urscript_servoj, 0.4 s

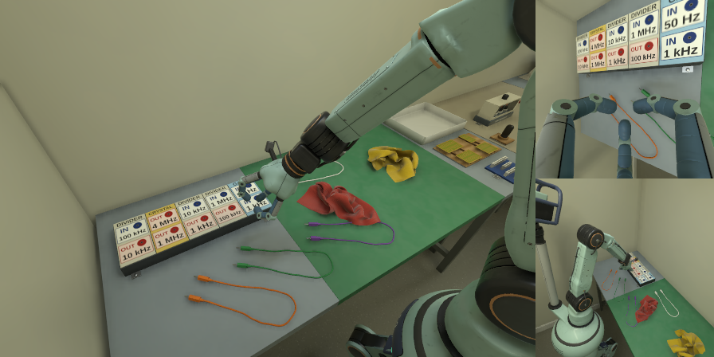R joints 7 8 128 76 22 75, 472 26 185, 51 29 -81, -71 -39 -58, 26, tips 0 -21 133, 18 11 133, -18 11 133. Torso joints 273. Base. Camera 182 381 671, 43 -62 -66, -82 -58 1
servoj([0.1286, 0.1448, 2.2340, 1.3286, 0.3836, 1.3037])
rq_move(208)
set_thumb([0.000, -0.021, 0.133])
set_index([0.018, 0.011, 0.133])
set_middle([-0.018, 0.011, 0.133])
set_torso([0.273])
set_base([0.000, 0.000, 0.0000])

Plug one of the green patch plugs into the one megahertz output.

servoj([0.1290, 0.1463, 2.2532, 1.3784, 0.3794, 1.2495])
set_index([0.018, 0.010, 0.133])
set_middle([-0.018, 0.010, 0.133])
